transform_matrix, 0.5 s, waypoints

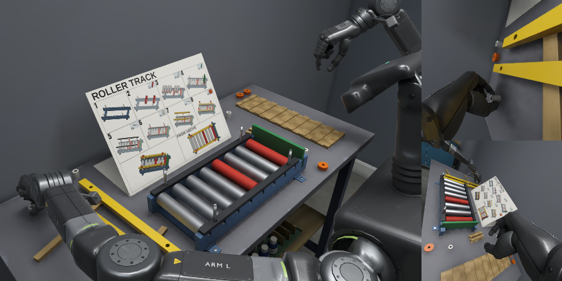R 446 -349 283, 11 14 -98, 63 75 18, 9, tips 15 30 124, 16 64 126, 6 43 74, -10 40 66, -21 39 60. L 777 436 22, 37 40 -84, -85 50 -14, 5, tips 15 -33 124, 15 -62 125, 6 -43 74, -10 -40 66, -21 -39 59. Base. Camera 1 607 693, 57 -60 -56, -72 -70 2
right matrix: -0.766 0.633 0.113 0.446 0.643 0.753 0.137 -0.349 0.001 0.177 -0.984 0.283; gripper: 0.009; thumb: 0.015 0.030 0.124; index: 0.016 0.064 0.126; middle: 0.006 0.043 0.074; ring: -0.010 0.040 0.066; little: -0.021 0.039 0.060
left matrix: -0.368 -0.854 0.367 0.777 -0.769 0.502 0.397 0.436 -0.523 -0.136 -0.841 0.022; gripper: 0.005; thumb: 0.015 -0.033 0.124; index: 0.015 -0.062 0.125; middle: 0.006 -0.043 0.074; ring: -0.010 -0.040 0.066; little: -0.021 -0.039 0.059
base: 0.000 0.000 0.000

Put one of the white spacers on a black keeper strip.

right matrix: -0.766 0.633 0.113 0.446 0.643 0.753 0.136 -0.349 0.001 0.177 -0.984 0.283; little: -0.021 0.039 0.059
left matrix: -0.369 -0.849 0.379 0.766 -0.763 0.510 0.398 0.423 -0.531 -0.142 -0.835 0.056; gripper: 0.000; thumb: 0.016 -0.046 0.120; index: 0.018 -0.051 0.121; middle: 0.006 -0.043 0.069; ring: -0.010 -0.040 0.060; little: -0.021 -0.041 0.055
